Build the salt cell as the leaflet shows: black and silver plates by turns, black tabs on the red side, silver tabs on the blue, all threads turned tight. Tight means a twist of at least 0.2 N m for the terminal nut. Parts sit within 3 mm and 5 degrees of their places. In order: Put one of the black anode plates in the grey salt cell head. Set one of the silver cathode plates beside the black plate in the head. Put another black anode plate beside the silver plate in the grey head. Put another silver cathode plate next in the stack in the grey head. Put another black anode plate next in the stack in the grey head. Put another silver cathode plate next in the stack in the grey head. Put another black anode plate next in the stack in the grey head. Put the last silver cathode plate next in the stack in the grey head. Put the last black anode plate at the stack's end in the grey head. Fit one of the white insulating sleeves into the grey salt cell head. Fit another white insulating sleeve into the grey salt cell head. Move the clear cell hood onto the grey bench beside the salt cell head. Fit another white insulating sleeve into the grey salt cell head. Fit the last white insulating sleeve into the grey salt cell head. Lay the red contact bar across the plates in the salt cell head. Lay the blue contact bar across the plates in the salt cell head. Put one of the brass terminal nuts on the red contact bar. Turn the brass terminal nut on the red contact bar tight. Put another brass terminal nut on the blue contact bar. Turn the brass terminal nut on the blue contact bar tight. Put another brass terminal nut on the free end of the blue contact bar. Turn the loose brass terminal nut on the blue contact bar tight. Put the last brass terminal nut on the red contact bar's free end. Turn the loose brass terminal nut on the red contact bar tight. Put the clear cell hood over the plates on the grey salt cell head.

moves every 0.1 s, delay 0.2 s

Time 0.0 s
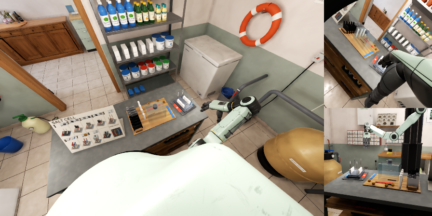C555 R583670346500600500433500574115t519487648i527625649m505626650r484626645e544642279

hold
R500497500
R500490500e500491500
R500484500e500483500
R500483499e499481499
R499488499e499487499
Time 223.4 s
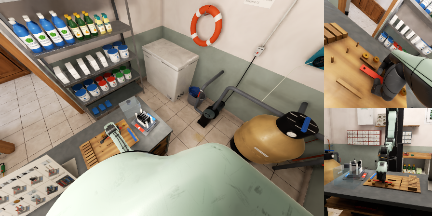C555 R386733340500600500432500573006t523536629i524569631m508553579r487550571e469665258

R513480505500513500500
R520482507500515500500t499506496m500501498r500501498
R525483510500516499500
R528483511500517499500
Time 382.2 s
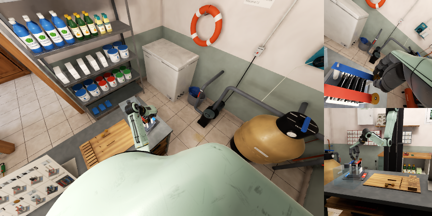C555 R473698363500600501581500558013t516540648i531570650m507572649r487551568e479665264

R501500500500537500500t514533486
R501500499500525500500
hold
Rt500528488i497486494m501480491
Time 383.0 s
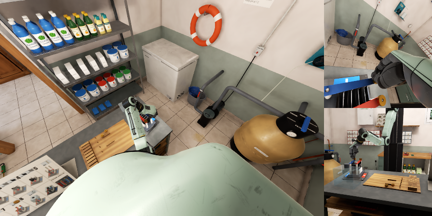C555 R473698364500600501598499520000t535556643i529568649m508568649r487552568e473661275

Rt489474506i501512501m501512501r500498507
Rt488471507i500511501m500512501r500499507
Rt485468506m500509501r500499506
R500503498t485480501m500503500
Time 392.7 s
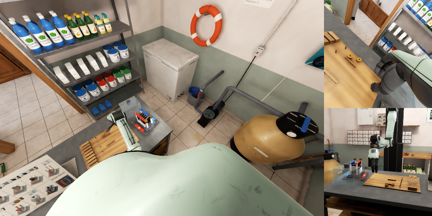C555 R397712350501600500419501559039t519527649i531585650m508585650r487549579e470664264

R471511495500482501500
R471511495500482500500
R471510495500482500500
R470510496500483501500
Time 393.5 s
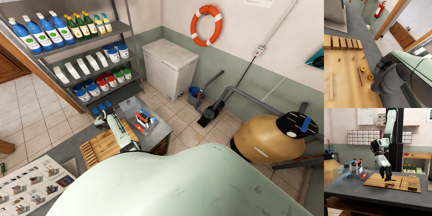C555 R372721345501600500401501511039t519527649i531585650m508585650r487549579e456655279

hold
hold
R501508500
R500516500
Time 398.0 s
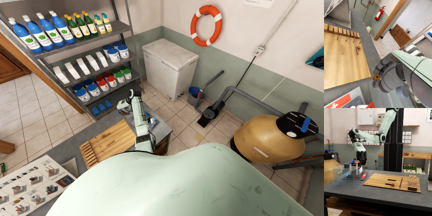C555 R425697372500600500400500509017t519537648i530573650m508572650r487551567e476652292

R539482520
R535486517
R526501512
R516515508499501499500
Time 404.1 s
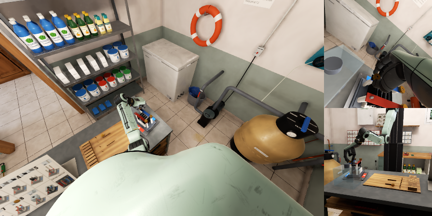C555 R448699383500600501584500554014t519539648i531572649m508572649r487552568e463653287

R500499501499509500500
hold
hold
R500499501500498500500t502508498i499496499m500496499
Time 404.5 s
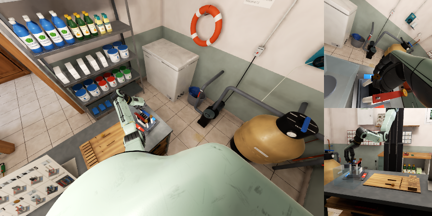C555 R448698383500600500594500535014t519539648i531572649m508572649r487552568e460648292

R500500501500496500500t500501500i500499500m500499500
R500500501500495500500t500499500i500501500m500501500
R500500501500493500500
R500500501500480500500t500500499i500501500m500502500
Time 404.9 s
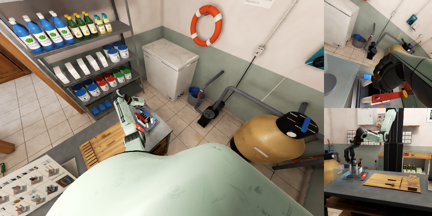C555 R448698383500600500592500538016t519537649i531573650m508572650r487552568e460649292

R500500500500467500500t500500499i500501500
R500500499500462500500t500497500i500504500m500504500
R501500499501462500500t500497500m500504499
R501500499501463501500m500503500
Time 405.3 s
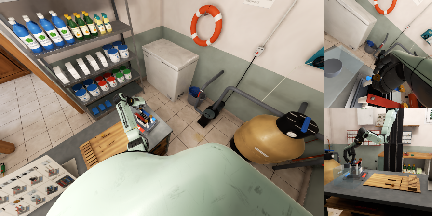C555 R448698383501600499567500574021t519535648i531575650m508575650r487552568e467656282

R501501500500464501500t500499500i500502500m500502500r500498505
R500501500500466500500r500497508
R500500500500467501500r500497508
R500500500500467501500t501500500i499501500r500499506
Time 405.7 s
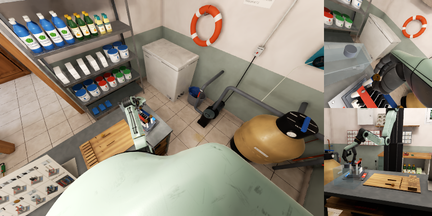C555 R448698383501600500519500598026t519533648i531578650m508579650r487550572e475661274

R500500500500467501500r500499504
R500500500500468501500r500500503
R500500500500468501500
R500500500500468501500
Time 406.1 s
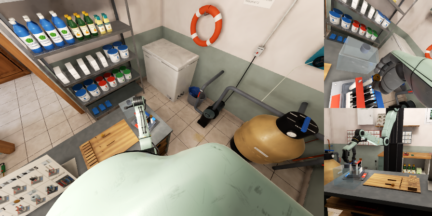C555 R448698384501600500475500597027t519533648i531579650m508579650r487548578e479662274

R500500500500467501500
R500500500499466501500
R500500500499465500500
R501500500499464500500t500502500i500498500m500497500
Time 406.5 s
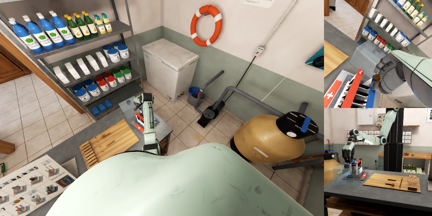C555 R448698384501600501426500568027t520533648i530579650m508579650r487549579e483658283

R500500500499463501500t500504500i500497500m500495500
R500500500499464501500i500497500m500495500
R500499500499478500500t500503500i500496500m500495500
R500499500499496500500t500498500i500496500
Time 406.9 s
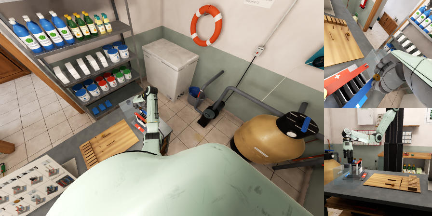C555 R448699383500600501402500519022t520535648i530576650m508575650r487549579e485649297

R499500499499516500500
R500500498499532500500t500505499i500499500m500498499
R500500498500537500500t501519495i499494498m499492496r500500498
R500500499501537500500t503530490i498489496m499486494r500500496
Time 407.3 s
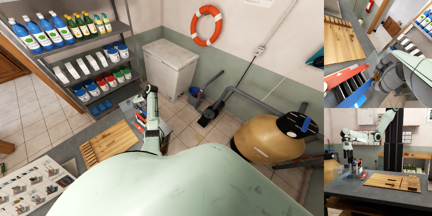C555 R448698383500600500407501537020t520534648i530573650m508573650r487549579e485653292

R500500500501536500500t504530489i498487495m499485493
R499499500500534500500i498487495r500500497
R499499500500533500500t503527490r500500497
R499500500501532500500t503525491i498488496m500487494r500500497
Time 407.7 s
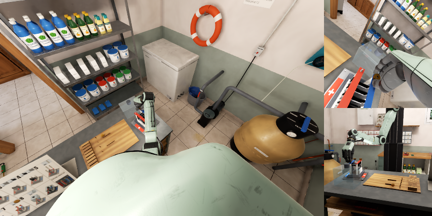C555 R449699383500600500435500576013t520539648i530572649m508571649r487549576e483659282

R499499500501532499500t502522492i498490496m500489495r500500497
R499499500500532499500t502520493i498491497m500490496r500501497
R499500501500531500500t502518494i498492497m499490496r500501497
R499500500500532500500t502517495m499491497r500501497
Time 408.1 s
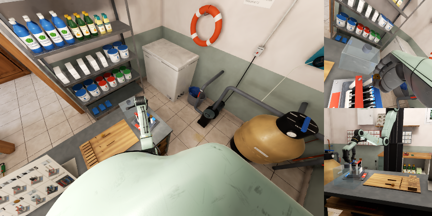C555 R449699383500600500479500598014t520539648i531572649m508571649r487549572e480662274

R499499500500533499500i499493498r500501497
R499500501500534499500t502516495m500491496
R499500501500535499500r500502499
R499500500500536499500m500492496
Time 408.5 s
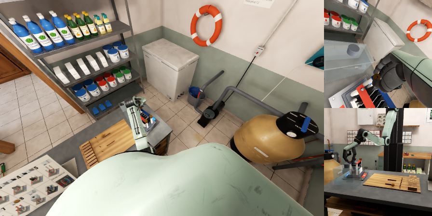C555 R449699383499600500535500594014t520539648i531572649m508571650r487550568e473660276

R499500500500537499500
R499500501499539499500
R500500501499541500500
R500499500500532500500
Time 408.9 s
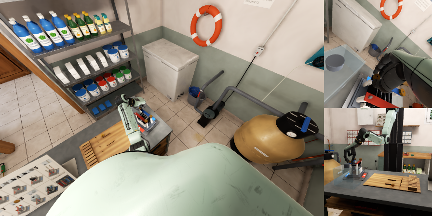C555 R448699384500600500580500560014t520539648i531572649m508571649r487552568e464654285

R500499500499515499500
hold
hold
R500499500500498500500t501511497i499495498m500494498
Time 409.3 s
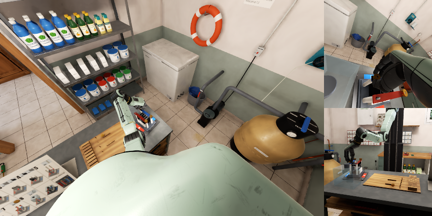C555 R449699383500600500594500535014t520539648i531572649m508572649r487552568e460648292

R500499500500496500500t500504499i500498499m500498499
R500499500500495500500t500499500i500501500m500501500
R500500500500493500500
R500500500500481500500t500499500i500501500m500501500
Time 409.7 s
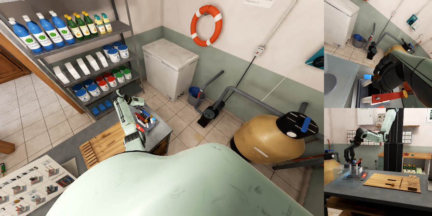C555 R448698383500600500592500539016t520538648i531573649m508572650r487552568e461649291

R500500500500467500500i500501500m500501500
R500500500500461500500t500497500i500503500m500503500
R500500500501462500500t499497500i500503500m500503500
R500500500501463501500t499497499m500503499
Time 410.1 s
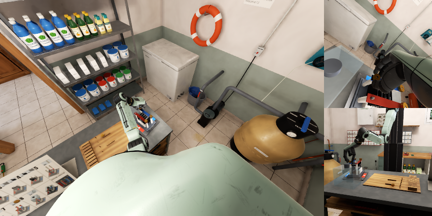C555 R448698383500600499573500569019t520536648i531574649m508574650r487552568e465654285

R500501500500464501500t500499500i500502500m500503500r500498503
R501501500500466501500r500499506
R501500500500467501500t500500501r500499506
R500500499500468501500i500501500m500501500r500499507
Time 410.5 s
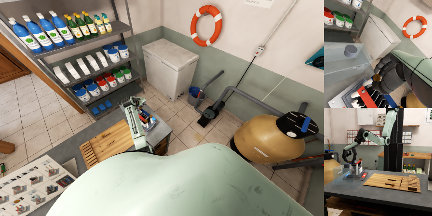C555 R448698384501600500518500598026t520533648i531578649m508578650r487550570e475661274

R500501500500468501500r500499505
R500501500500468501500r500498505
R500500500500468501500
R500500500500468501500
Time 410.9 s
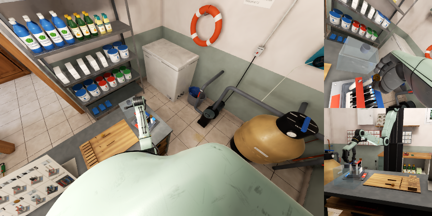C555 R448698384501600500474500597027t520533649i531579649m508579650r487550577e479662274

R500500500499468501500
R500501500499467500500
R500500500499465500500
R500500500499464501500t500504500i500498500m500497500
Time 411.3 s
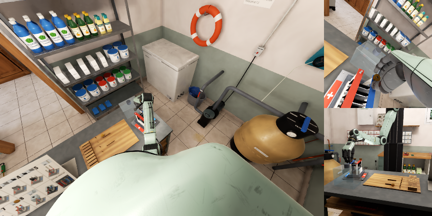C555 R448698384501600501431500573027t520533649i531579649m508579650r487548579e483660280

R500500500499463501500t500505500i500497500m500495500
R501500499498464500500t500505500i500497501
R500499500498478500500t499500500i500497501m500495500
R499499500499496500500t500499500i500496500
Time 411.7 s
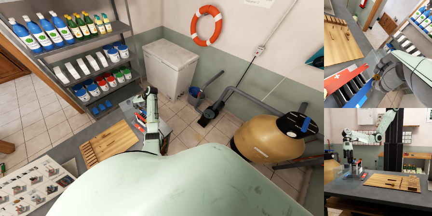C555 R448699383501600501402500519020t520536649i531576650m508575650r487548579e485650297

R499500499499516500500t500510497i499496498m500497498r500500499
R500500498499532500500t502521494i498493497m500493497r500500497
R500500498500538500500t503527491i498491496m499491495r500500496
R499499499500537500500i498489497
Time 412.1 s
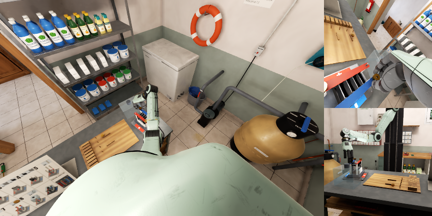C555 R449699383501600500407501537015t518538648i531574649m508572649r487548578e485653292

R498499500500535500500t504523492r500500497
R498499500501534500500t504522492r500500497
R498499500501533500500t504521493i499490497m500492497r500500497
R498499500501532500500t504520493i499491496m500493497r500501497
